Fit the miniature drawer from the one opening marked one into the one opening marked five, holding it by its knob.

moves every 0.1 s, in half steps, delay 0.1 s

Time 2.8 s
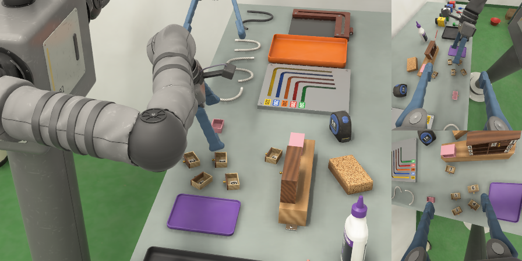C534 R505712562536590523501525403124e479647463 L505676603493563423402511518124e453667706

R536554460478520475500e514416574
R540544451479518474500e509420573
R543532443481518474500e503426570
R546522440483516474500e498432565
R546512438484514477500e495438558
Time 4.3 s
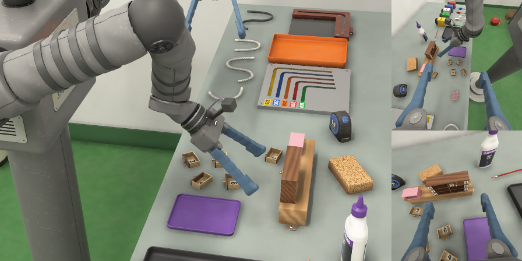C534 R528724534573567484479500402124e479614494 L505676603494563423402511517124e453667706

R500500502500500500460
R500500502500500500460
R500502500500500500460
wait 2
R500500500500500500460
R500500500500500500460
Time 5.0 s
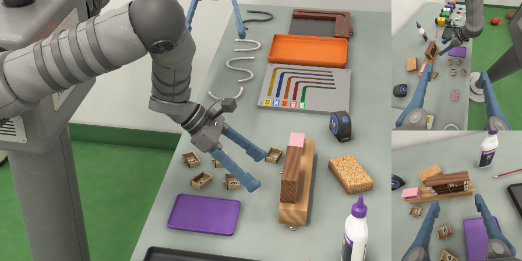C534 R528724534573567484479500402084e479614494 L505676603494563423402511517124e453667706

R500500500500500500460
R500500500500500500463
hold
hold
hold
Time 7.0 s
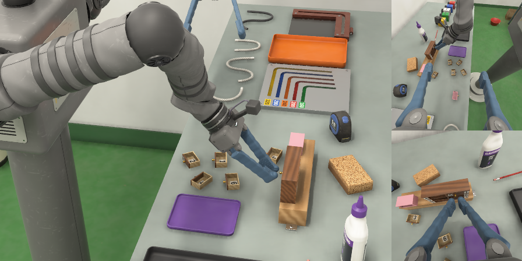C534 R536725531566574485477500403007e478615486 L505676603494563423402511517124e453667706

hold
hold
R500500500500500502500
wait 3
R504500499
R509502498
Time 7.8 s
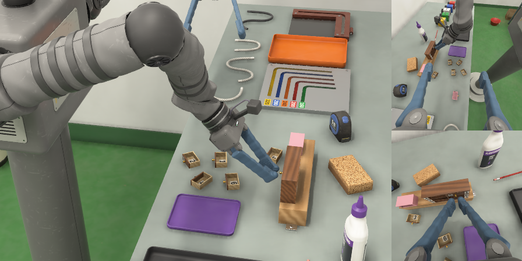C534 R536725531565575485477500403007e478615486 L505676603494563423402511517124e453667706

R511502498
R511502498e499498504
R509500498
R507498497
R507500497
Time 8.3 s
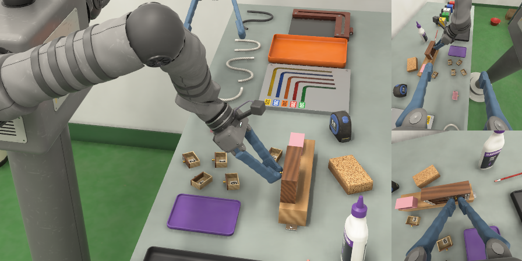C534 R538725531565575485477500403007e478615486 L505676603494563423402511517124e453667706

hold
hold
R504500499500500500495
hold
hold
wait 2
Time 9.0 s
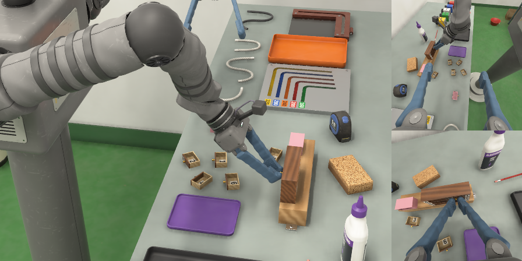C534 R538725531565575485478500403005e478615486 L505676603494563423402511517124e453667706

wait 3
R502500500
R500500500
R496500501
R491500502
R489500504
R487500504
R487500504
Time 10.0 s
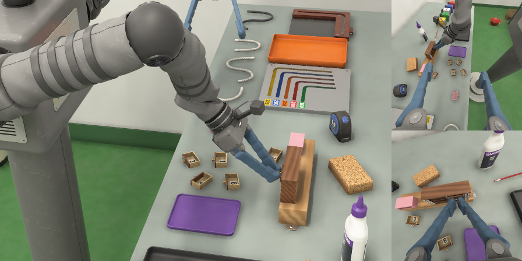C534 R537725531565575485478500403004e478615486 L505676603494563423402511517124e453667706

R485498503
R485500503
R485500503
R485500503
R485500503
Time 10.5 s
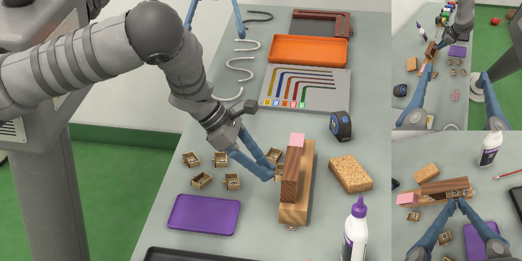C534 R534725532565575485477500403004e478615487 L505676603494563423402511517124e453667706

R483500505
R483500505
R485500505
R487502506
R490506508
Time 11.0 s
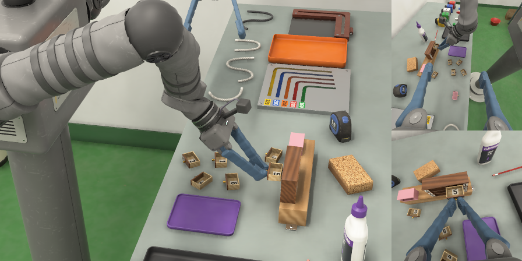C534 R530725533565575485478500403004e478614487 L505676603494563423402511517124e453667706

R493510513500498500500
R498516520500496500500e508510522
R503520525500494500500
R507524530
R509526530500494500500
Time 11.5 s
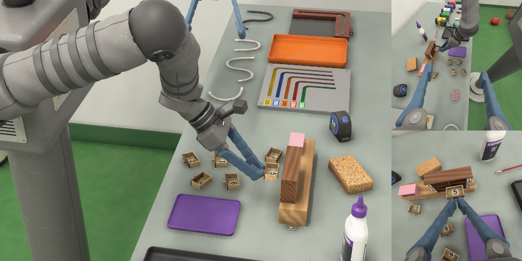C534 R529727536565575486479500402004e479616491 L505676603494563423402511517124e453667706

R510526530
R513524527500494498500
R514520523
R513516517500496500500
R508510510
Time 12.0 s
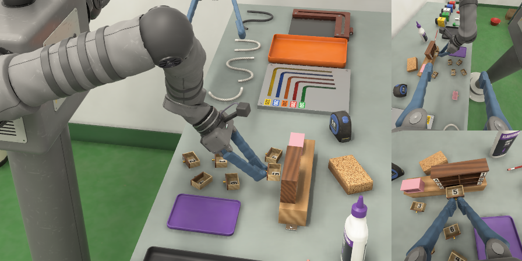C534 R531733543566574489483500401004e482621496 L505676603494563423402511517124e453667706

R505504505
hold
hold
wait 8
R502500500
hold
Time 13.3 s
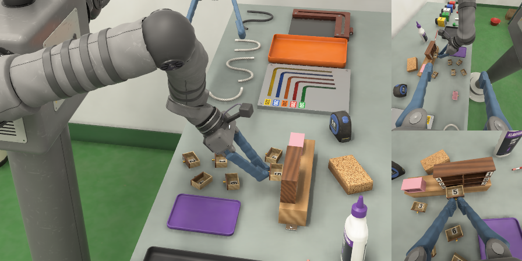C534 R532734544566574489484500401004e483623496 L505676603494563423402511517124e453667706

R502500500
R502500498
R504500499
hold
R502500498
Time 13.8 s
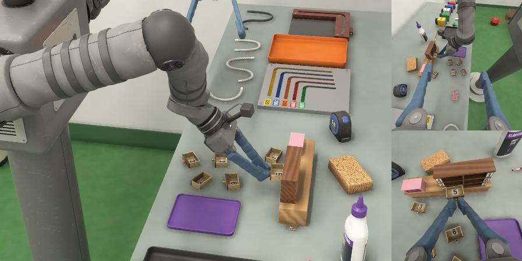C534 R533734544566574489484500401004e483623496 L505676603494563423402511517124e453667706

R502500498
R505500497
R507500497
R504500499500502500500
R506500499
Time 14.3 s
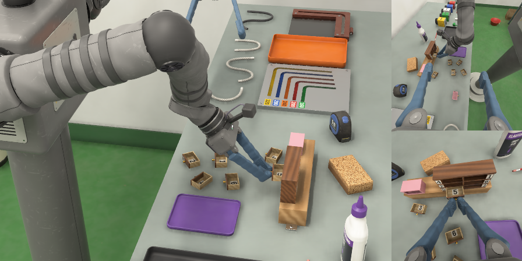C534 R534734543566574489484500401004e483623496 L505676603494563423402511517124e453667706

R508500500500504500500
R510500500500506500500
R510500500500506500500e502500513
R512500500500506500500
R512500500500506500500
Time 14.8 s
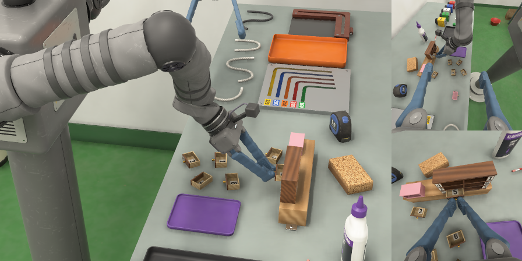C534 R536734543565574487480500402004e483624497 L505676603494563423402511517124e453667706

R513500498
R513500498
R513500496
R513500496
R511500496
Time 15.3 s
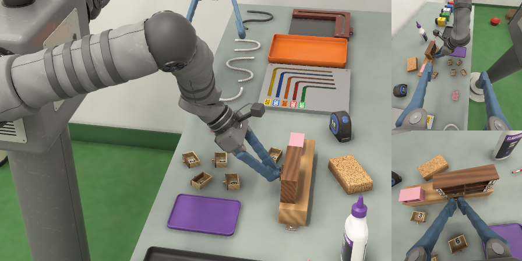C534 R539734543565574485478500402004e483624498 L505676603494563423402511517124e453667706

R509500498
R506500499
R506500499
hold
hold
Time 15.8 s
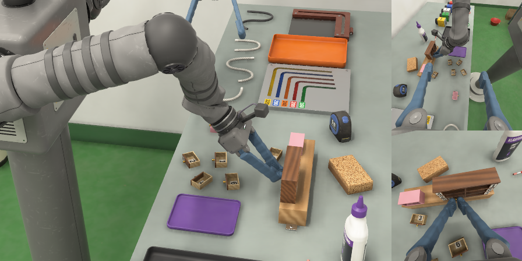C534 R541734543565574485478500402004e484625497 L505676603494563423402511517124e453667706

hold
R502500500500500500510
hold
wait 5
R498500498
R492500499500502500509
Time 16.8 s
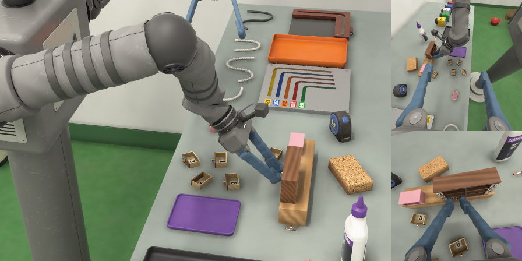C534 R541734543565575485478500402016e484625497 L505676603494563423402511517124e453667706

R483498503
R472494507500500500520
R464490509
R457484510500500500532e493476513
R453480511
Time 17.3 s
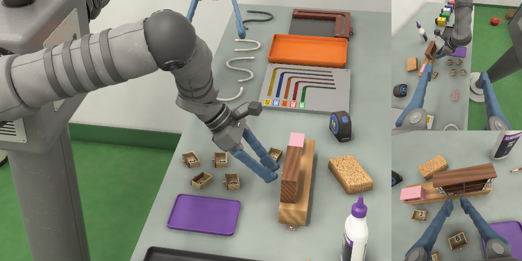C534 R535733544565574485478500402042e483622498 L505676603494563423402511517124e453667706

R457478510500500500507
R464480509
R474484507
R483490505
hold
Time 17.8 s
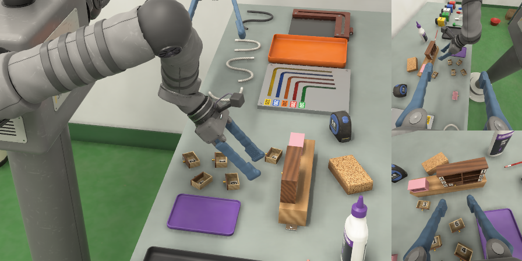C534 R527729546565574485478500402055e481618500 L505676603494563423402511517124e453667706

hold
R500498500
hold
hold
hold
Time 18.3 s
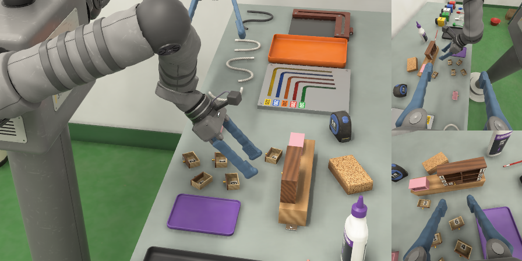C534 R526728546565574485478500403055e481617500 L505676603494563423402511517124e453667706

hold
hold
hold
hold
hold
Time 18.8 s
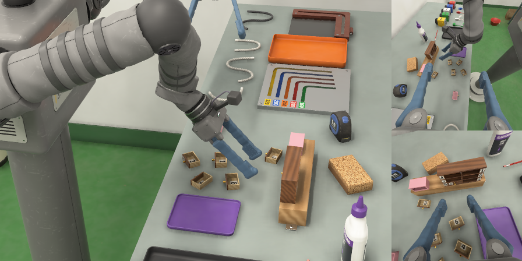C534 R526728546565574485478500403055e481617500 L505676603494563423402511517124e453667706

hold
hold
hold
hold
hold
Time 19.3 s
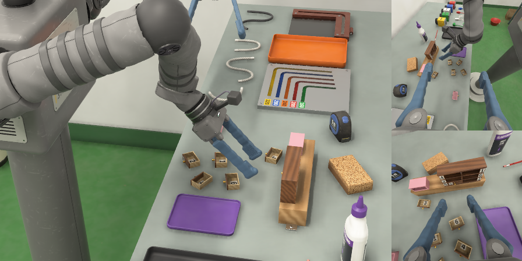C534 R526728546565574485478500403055e481617500 L505676603494563423402511517124e453667706

done
